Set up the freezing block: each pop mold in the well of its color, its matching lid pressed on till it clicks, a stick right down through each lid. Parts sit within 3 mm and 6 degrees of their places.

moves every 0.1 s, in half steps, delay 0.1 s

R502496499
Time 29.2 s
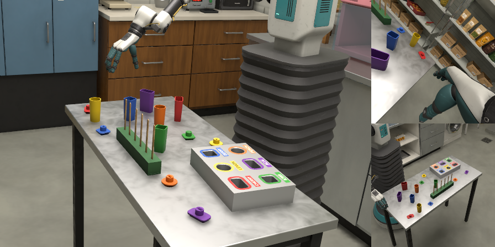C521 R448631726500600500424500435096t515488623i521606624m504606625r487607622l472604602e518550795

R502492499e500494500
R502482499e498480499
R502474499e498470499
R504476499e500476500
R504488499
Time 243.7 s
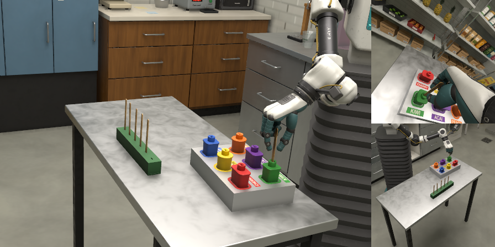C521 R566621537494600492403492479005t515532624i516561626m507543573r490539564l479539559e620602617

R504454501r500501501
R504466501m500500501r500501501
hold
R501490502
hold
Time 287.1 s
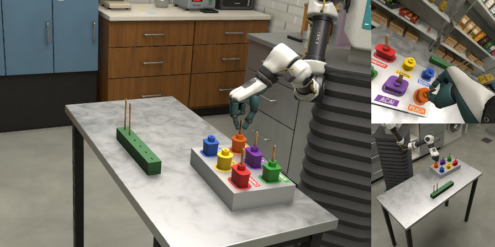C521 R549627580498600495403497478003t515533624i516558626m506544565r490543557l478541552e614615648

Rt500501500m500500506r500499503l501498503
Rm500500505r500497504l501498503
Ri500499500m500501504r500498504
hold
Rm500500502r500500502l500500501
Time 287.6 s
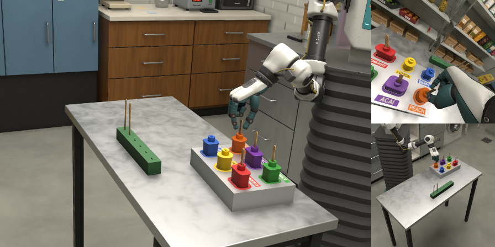C521 R549627580498600495403497478004t515533624i515561626m506543573r490540564l479538558e614615648

Rr500500502l500500501
hold
Rl500501501
hold
R500498500
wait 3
R504476499t500496501i500504500
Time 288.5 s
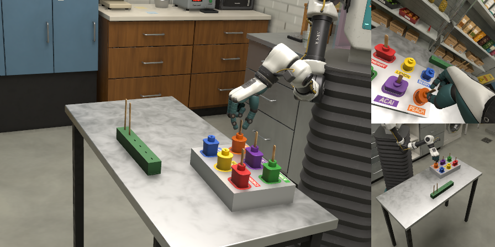C521 R549627580498600495403497478004t515533624i515561626m506543574r490540566l479539559e614615648

R502456501t500495501
R486436505t500496500
R468432510502498501500
R437446518502496501500
R410468527
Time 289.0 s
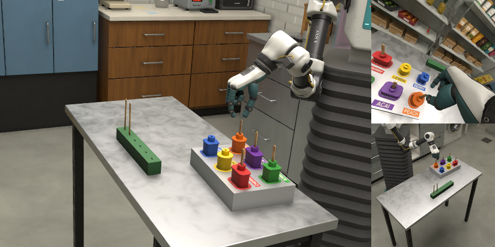C521 R544615581498600495403497477010t515529624i516564626m506543575r490540566l479539559e604612644

R393482533502496501500
R391488532
R394490531500496500500
R394490531500496500500
R396490531501496502500
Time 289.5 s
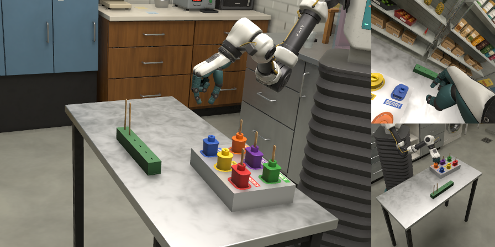C521 R516612589499600497404498474010t515528624i516564626m506543575r490540566l479539559e576604657

R396490531501496502500
R394490531
R391490532499496502500
R391492532501496502500
R393496533
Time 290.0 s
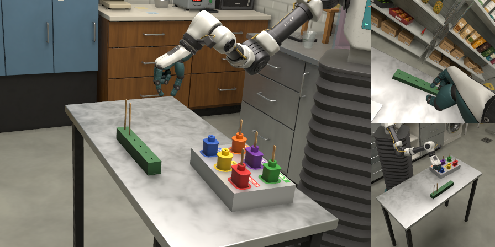C521 R488611597498600498405498470010t515528624i516564626m506543575r490540566l479539559e561591663

R403508529501498502500
R416522525501496502500
R446530514
R477530508
R498520501
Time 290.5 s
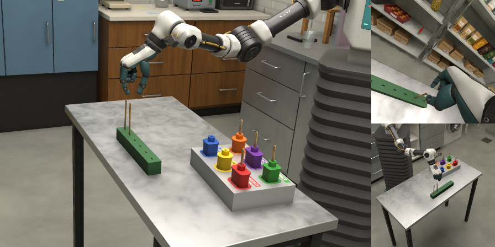C521 R467616603499600499405498468010t515528624i516564626m506543575r490540566l479539559e556584658

R504508501
hold
R504498501
hold
hold
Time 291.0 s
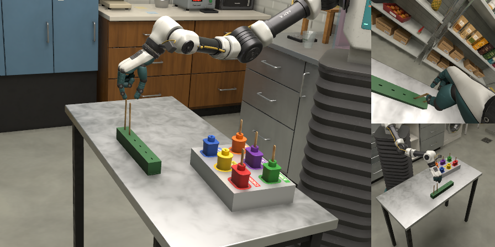C521 R467618603498600499405497468010t515528624i516564626m506543575r490540566l479539559e556584658

hold
hold
hold
R506494502
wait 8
R502514507
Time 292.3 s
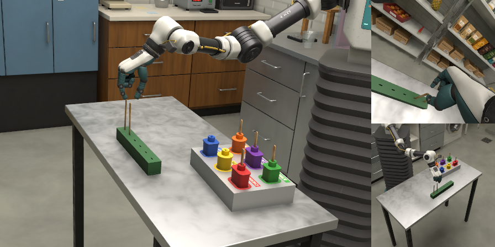C521 R467618603498600499405497468010t515528624i516564626m506543575r490540566l479539559e556584658

R501532511500498500500i500499500
R501542511t500505499i500495498m500500499r500500499
R503536505t500503500i500498500r500501500
R504522501t500503499i500497499
Rt501506499i501494499m500500497r500500497l500500498
